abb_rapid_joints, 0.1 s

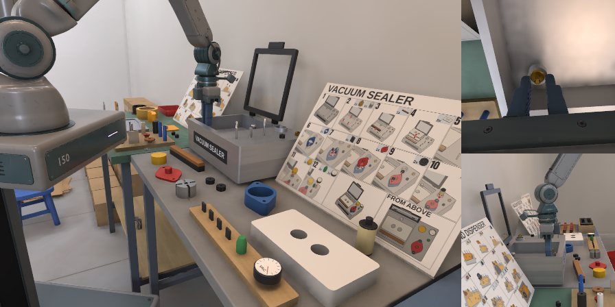R joints -48 41 7 103 -7 36 24, 364 417 106, 0 0 -100, 59 -81 0, 18. Torso joints 499. Camera 559 -583 337, -10 94 -32, 99 12 3
MoveAbsJ [-48.5,41.5,7.0,102.7,-7.4,36.3,23.7], vmax, fine, tool0;
g_MoveTo 17.6;
Set_torso [499.0];

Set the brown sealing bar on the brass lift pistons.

MoveAbsJ [-47.0,37.4,8.9,104.9,-9.9,38.9,17.4], vmax, fine, tool0;
